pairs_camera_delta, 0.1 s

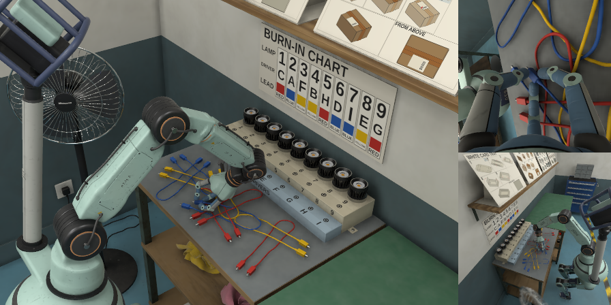R -89 159 1770, -65 50 58, 71 67 22, 18, tips 0 -19 146, 15 6 145, -14 6 145. Base. Camera 1161, 0 -82 -57

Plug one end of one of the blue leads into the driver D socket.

position x=+0 y=-2 z=-1 rotation rx=-0.1 ry=+0.0 rz=+0.0 grip=+11 thumb thumb_x=+0 thumb_y=-1 thumb_z=+0 index index_x=+3 index_y=+8 index_z=+2 middle middle_x=-6 middle_y=+8 middle_z=+2 | base forward=+0 left=+0 turn_left=+0.0
